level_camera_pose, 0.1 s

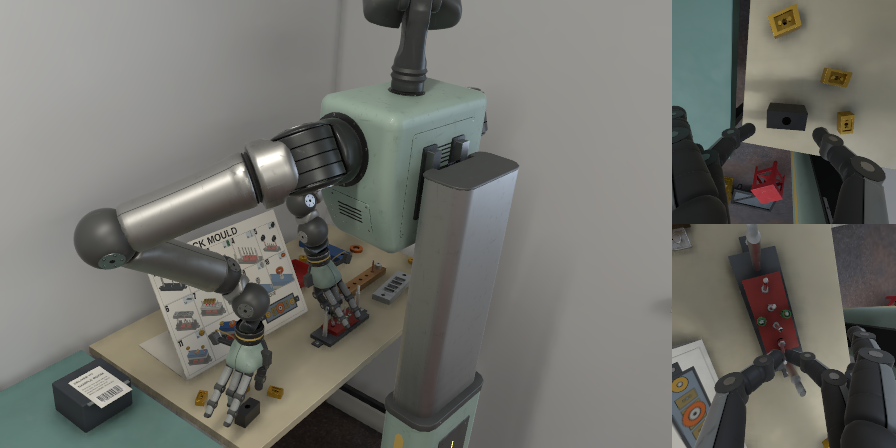R 59 942 1417, 26 96 -3, 66 -20 -73, 0, tips 0 -10 145, 23 78 146, 0 8 146, -23 83 143. L -118 948 1081, -1 100 -2, 49 2 87, 66, tips 0 43 145, 23 -102 129, 0 -41 147, -23 -98 133. Base. Camera 1018, 3 44 90, 100 -8 0
R515735604526596497566480427000t500500500i500500500m500500500r500500500 L471737520499600498549502587066t500500500i500500500m500500500r500500500 B500500500

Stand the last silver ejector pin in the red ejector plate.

R515736604527596497566480427000t500510496m500484492r500505496 L471737520499600498549502587067t500501500r500496496
